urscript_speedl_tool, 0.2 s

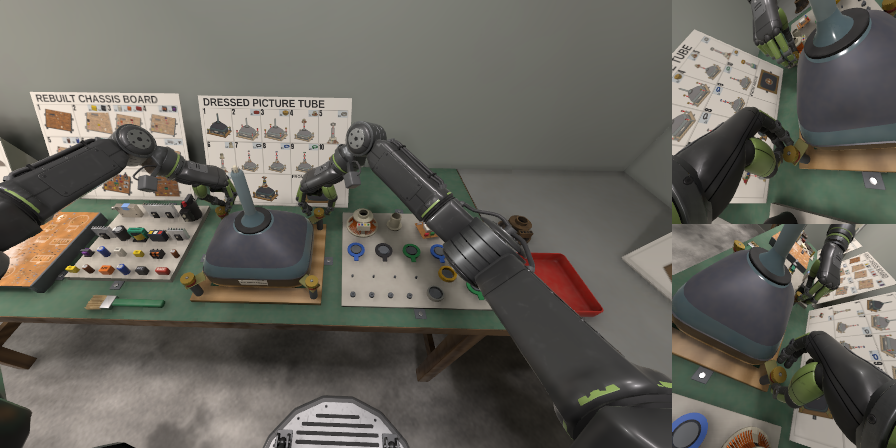R -45 450 465, 0 100 0, -99 0 12, 32, tips 15 23 124, 23 70 125, 6 70 126, -10 40 66, -22 39 60. L -293 450 474, 1 100 1, -91 1 -41, 0, tips 3 -48 116, 23 -56 125, 6 -56 124, -10 -43 56, -22 -42 51. Base. Head 2 47. Camera 523, 0 73 68, 100 0 0

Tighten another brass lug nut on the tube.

speedl(in_tool([0.001, -0.002, -0.001, 0.00, 0.00, 0.00]), a=5) # right
rq_move(173) # right
set_thumb([0.000, 0.012, -0.001]) # right
set_index([0.000, -0.011, 0.000]) # right
set_middle([0.000, -0.016, -0.003]) # right
set_ring([0.000, 0.000, 0.000]) # right
set_little([0.000, 0.000, 0.000]) # right
speedl(in_tool([-0.001, -0.002, -0.001, 0.00, 0.00, 0.00]), a=5) # left
rq_move(255) # left
set_thumb([0.009, 0.000, 0.006]) # left
set_index([0.000, 0.005, -0.001]) # left
set_middle([0.000, 0.015, -0.007]) # left
set_ring([0.000, 0.000, 0.000]) # left
set_little([0.000, 0.000, 0.000]) # left
set_base([0.000, 0.000, 0.00])
set_head([0.00, 0.00])
